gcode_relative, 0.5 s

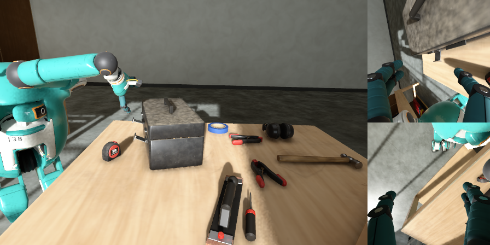R 304 -220 1318, 0 0 -100, 0 100 0, 126, tips 0 -75 146, 12 74 147, -12 74 147. L 402 337 1125, -46 63 -63, 37 -51 -78, 100, tips 0 59 146, 12 -58 147, -12 -58 147. Camera 1199 -139 1332, -67 66 -33, 70 72 2

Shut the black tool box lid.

M2
